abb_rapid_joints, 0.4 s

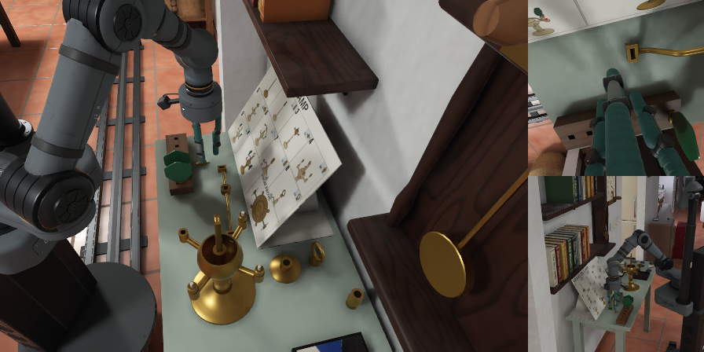R joints 4 -78 36 99 -14 53 2, 328 356 52, 0 -1 -100, 85 -53 1, 37. Torso joints 656. Base. Camera 617 -273 726, -13 65 -75, 97 25 5
MoveAbsJ [4.3,-77.5,35.6,99.1,-14.4,53.3,1.6], vmax, fine, tool0;
g_MoveTo 36.9;
Set_torso [655.7];
Set_base [0.0,0.0,0.0];

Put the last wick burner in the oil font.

MoveAbsJ [4.6,-77.8,35.8,99.4,-13.7,52.4,1.5], vmax, fine, tool0;
